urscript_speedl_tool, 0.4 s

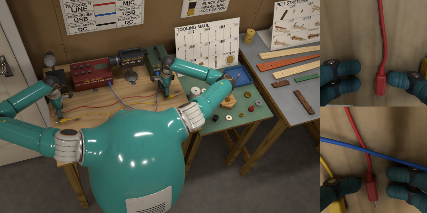R 129 1301 1010, 0 100 -1, -22 1 98, 28, tips 0 -23 130, 12 22 131, -12 22 131. L -409 1301 842, -1 100 0, 32 0 -95, 29, tips 0 23 129, 12 -22 130, -12 -22 131. Base. Camera 1300, 7 82 57, 100 -8 0

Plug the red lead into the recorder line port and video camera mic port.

speedl(in_tool([0.000, 0.000, 0.000, 0.00, 0.00, 0.00]), a=5) # right
rq_move(218) # right
set_thumb([0.000, 0.013, 0.000]) # right
set_index([0.000, -0.012, -0.002]) # right
set_middle([0.000, -0.014, 0.000]) # right
speedl(in_tool([-0.004, -0.001, 0.001, 0.00, 0.00, 0.00]), a=5) # left
rq_move(222) # left
set_thumb([0.000, -0.018, 0.000]) # left
set_index([0.000, 0.013, -0.001]) # left
set_middle([0.000, 0.012, 0.000]) # left
set_base([0.000, 0.000, 0.000])
